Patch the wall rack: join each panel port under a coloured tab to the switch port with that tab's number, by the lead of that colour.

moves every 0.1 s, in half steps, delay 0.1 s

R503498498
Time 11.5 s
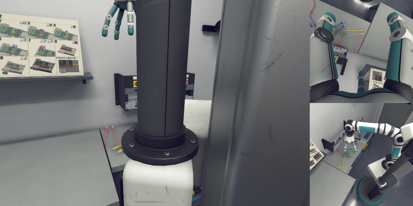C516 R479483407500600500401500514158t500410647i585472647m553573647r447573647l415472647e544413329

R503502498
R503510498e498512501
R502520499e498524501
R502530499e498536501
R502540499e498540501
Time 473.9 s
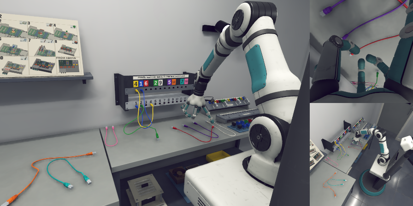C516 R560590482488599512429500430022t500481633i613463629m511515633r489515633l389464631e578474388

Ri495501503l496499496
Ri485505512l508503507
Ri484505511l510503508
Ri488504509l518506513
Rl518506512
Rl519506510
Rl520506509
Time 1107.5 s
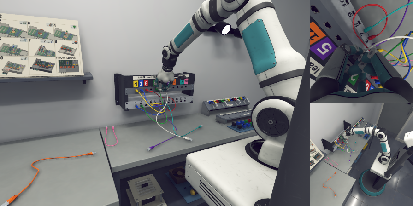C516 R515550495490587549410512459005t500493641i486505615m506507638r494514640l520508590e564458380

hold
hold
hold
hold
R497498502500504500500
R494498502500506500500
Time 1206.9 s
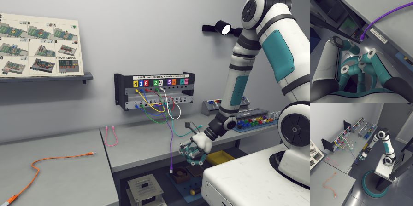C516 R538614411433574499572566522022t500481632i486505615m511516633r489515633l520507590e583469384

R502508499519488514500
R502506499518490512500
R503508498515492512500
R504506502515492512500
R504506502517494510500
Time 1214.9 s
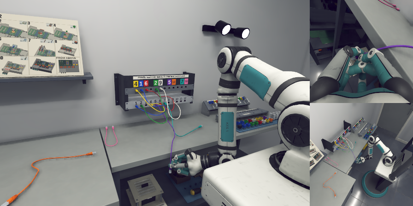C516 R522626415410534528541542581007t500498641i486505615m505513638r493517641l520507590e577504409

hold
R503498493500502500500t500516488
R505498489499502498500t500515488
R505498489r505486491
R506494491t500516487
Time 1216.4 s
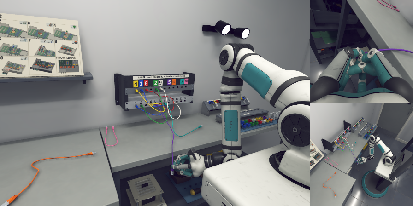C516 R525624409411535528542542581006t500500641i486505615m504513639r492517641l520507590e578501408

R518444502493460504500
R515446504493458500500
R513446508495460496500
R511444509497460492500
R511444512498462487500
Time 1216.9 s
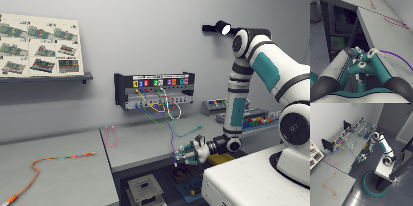C516 R527612409406534499516548587005t500499641i486505615m504513639r492517641l520507590e587488402

R510444515499464484500
R510446515502466482500
R508446516505466479500
R509446520509468477500
R510448522509472474500
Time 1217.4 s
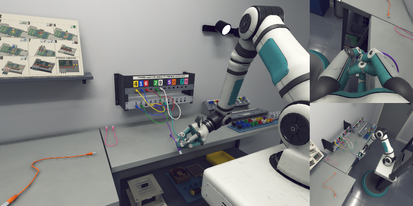C516 R531597412419548467491547588005t500500641i486505615m504513639r492517641l520507590e585474390

R511450524513474472500
R511450524515476473500
R512452525520480472500
R514452527523482470500
R515454526526484470500
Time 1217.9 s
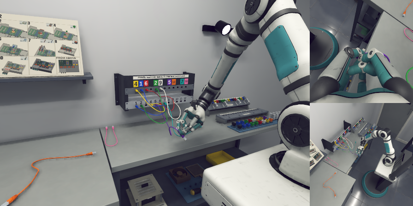C516 R534585418440568458482540590005t500500641i486505615m504513639r492517641l520507590e582464378

R516454528527486472500
R515456529530488473500
R515456529533490473500
R516458528535494474500
R516458528539496476500
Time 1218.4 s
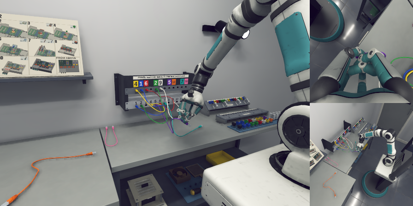C516 R538573427469592475478519596005t500499641i486505615m504513639r492517641l520507590e581456363

R516458528541496479500
R516458528543496481500
R518458526544498482500
R516460523542500486500
R509474513526500492500
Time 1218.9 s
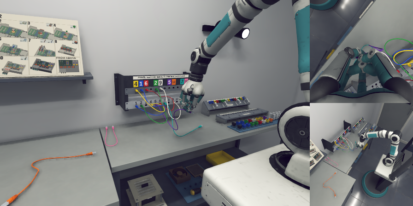C516 R542564436486599507476489596005t500500641i486505615m504513639r492517641l520507590e583450347

hold
R504500502502500499500
R503500501
hold
hold
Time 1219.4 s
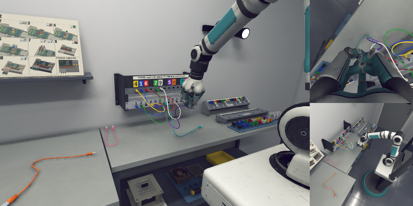C516 R544560439491597523475475594005t500500641i486505615m504513639r492517641l520507590e584450342

hold
hold
hold
R504500499
hold
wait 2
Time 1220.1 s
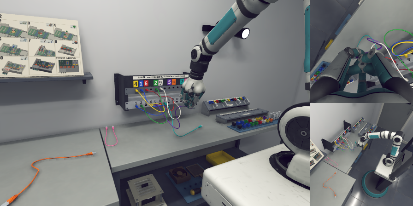C516 R544560439491597523475475594005t500500641i486505615m504513639r492517641l520507590e584450342

hold
R503498498496524505500
R502498499493548512500
R502498499495558513500
R503498501496560515500
R502498499496560515500
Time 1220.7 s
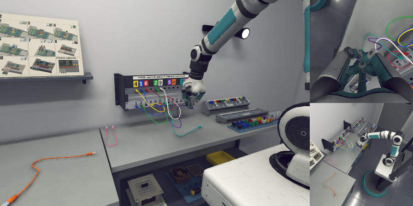C516 R544560439492597522509479597005t500500641i486505615m504513639r492517641l520507590e584450343

R502498499495558513500
R502498499495558513500
R503498498495558513500
R503498498495558513500
R503498501497558514500
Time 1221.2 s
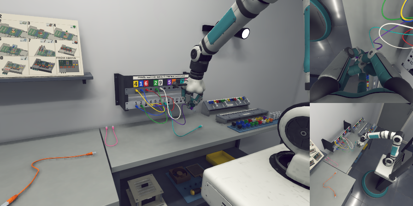C516 R544560439491597522556487582005t500499641i486505615m504513639r492517641l520507590e584450343

R503498501497558514500
R502498499495558513500
R503498498495558513500
R502498499497554514500
R502498499498536508500
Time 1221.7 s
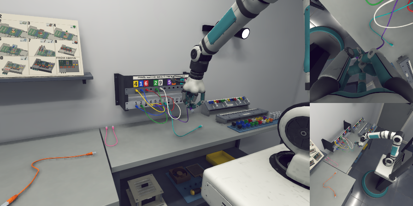C516 R544560439491597523593500536005t500500641i486505615m504513639r492517641l520507590e584450342

hold
hold
hold
hold
hold
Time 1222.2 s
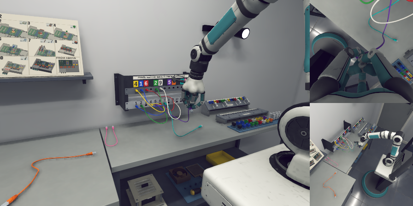C516 R544560439492597523597502526005t500500641i486505615m504513639r492517641l520507590e584450342

R508492504501474494500
R511486509504448488500
R512484511507438486500
R512484511507436486500
R514484510506436484500
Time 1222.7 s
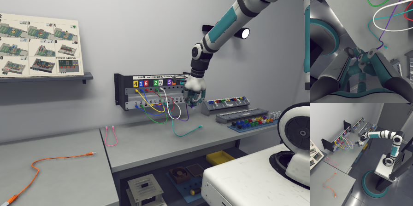C516 R546557441492597523581493558005t500499641i486505615m504513639r492517641l520507590e585450342

R512484511506438484500
R512484511506438484500
R513484513508438483500
R513484513506438484500
R512484511506436484500
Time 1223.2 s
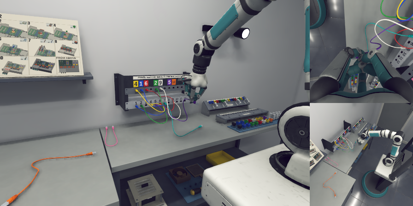C516 R548554444492597524539481590005t500500641i486505615m504513639r492517641l520507590e585450342

R512484511506436484500
R511484512505438482500
R508486516505438482500
R507488522506436484500
R505490525506436484500
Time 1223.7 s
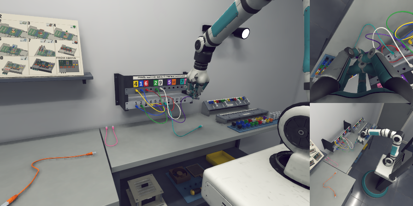C516 R551550448493597525474474593005t500499641i486505615m504513639r492517641l520507590e585450343

R505490528508438483500
R501488530506438484500
R501488530505438482500
R501490530505438482500
R501490530506436484500
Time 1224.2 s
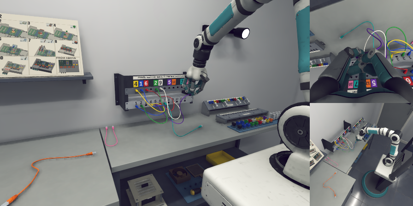C516 R551547456493596526428478566005t500500641i486505615m504513639r492517641l520507590e584451349

R502490532506436484500
R502490532505438482500
R498490533506438484500
R493492536507438486500
R486494541508436487500
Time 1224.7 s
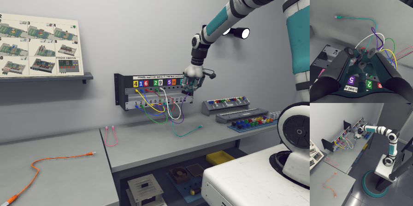C516 R550545465493596526401489513005t500500641i486505615m504513639r492517641l520507590e582453355

R480496545509436489500
R477496547510436490500
R473498550512436492500
R472500551510440493500
R472502551511446495500
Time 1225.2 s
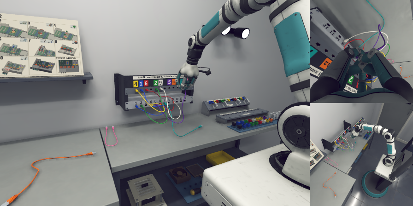C516 R544544477487595528410501455005t500499641i486505615m504513639r492517641l520507590e580457365

R475504546509460496500
R480506538506478498500
R482508531503490501500
R483508528
R483508528
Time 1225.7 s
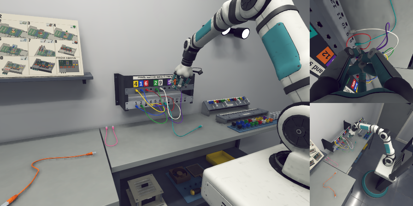C516 R537547490481594529429507430005t500500641i486505615m504513639r492517641l520507590e577463376

R485510527
R491508523
R494504516
R496502512
R497504509
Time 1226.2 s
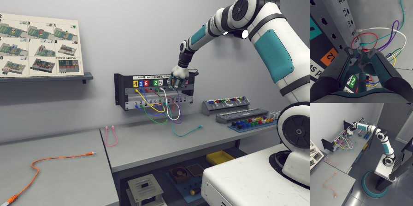C516 R533549496481594529429507430005t500500641i486505615m504513639r492517641l520507590e574469382

R499502506
hold
hold
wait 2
R499498503502500499500
R498498504502500496500
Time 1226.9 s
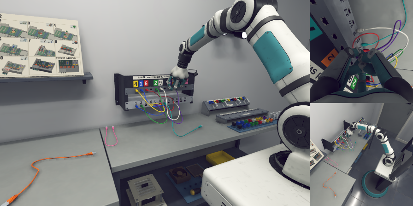C516 R533550498481594529429507430005t500499641i486505615m504513639r492517641l520507590e574470383

R496498505502498496500
R496498505503498498500
R498498504503498498500
R498498504
R498498504
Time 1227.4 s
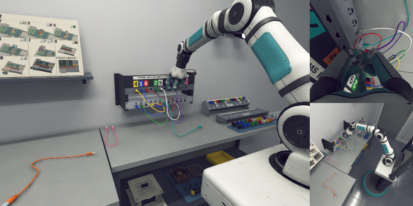C516 R531550499483594531429510430005t500500641i486505615m504513639r492517641l520507590e573471384

R501498504
hold
R503500501
R503502501
R506502501
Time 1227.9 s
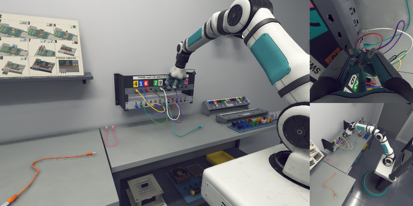C516 R531550500483593531430511430005t500499641i486505615m504513639r492517641l520507590e572472385

hold
R506500501
R506500501
R506500501
R507500500
